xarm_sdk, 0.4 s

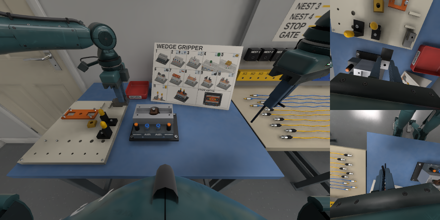R 332 -274 1069, 3 1 -100, -36 93 0, 4. L 477 175 978, 0 -1 -100, 100 -1 0, 22. Base. Head 0 43. Camera 112 0 1246, 73 0 -68, 0 -100 0
right.set_servo_cartesian([331.9, -274.3, 1068.9, -179.8, 1.8, -159.1])
right.set_gripper_position(32)
left.set_servo_cartesian([477.5, 175.3, 977.6, 179.9, 0.3, 89.6])
left.set_gripper_position(169)
base.move(0.0, 0.0, 0.0)
head.move(0.1, 43.0)

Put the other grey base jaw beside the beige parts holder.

right.set_servo_cartesian([331.8, -274.4, 1068.7, -179.8, 1.7, -159.1])
right.set_gripper_position(0)
left.set_servo_cartesian([493.3, 229.1, 918.4, 179.8, 0.1, 89.7])
left.set_gripper_position(0)
base.move(-0.1, 0.1, 0.0)
